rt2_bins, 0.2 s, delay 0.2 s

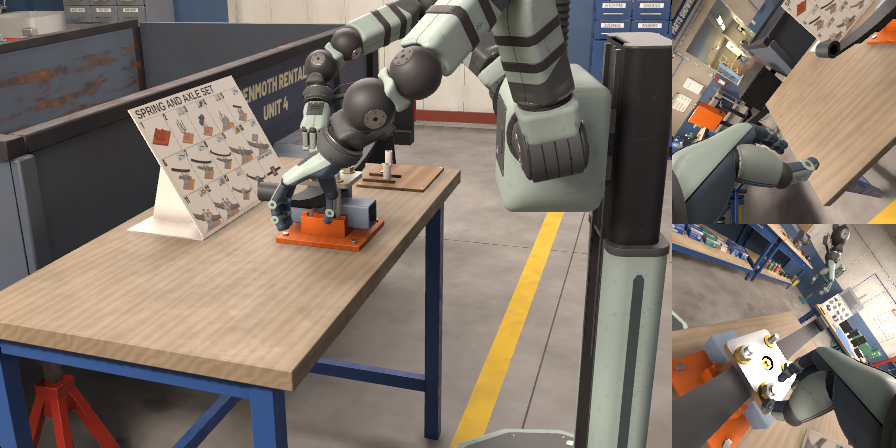R 478 -140 950, 0 3 -100, 8 100 3, 16, tips 12 19 104, 13 59 105, 6 37 62, -8 33 55. L 433 379 998, 0 0 -100, -97 25 0, 40, tips 37 -22 103, 17 -75 105, 6 -75 107, -11 -74 102. Base. Camera 278 1467 1388, 10 -94 -34, -99 -10 -3

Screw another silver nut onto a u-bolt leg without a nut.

0 128 128 126 128 128 202 205 128 128 128 128 128 128 128 128 128 128 128 128 128 128 128 128 128 128 129 128 128 128 128 128 128 128 128 128 128 128 128 128 128 128
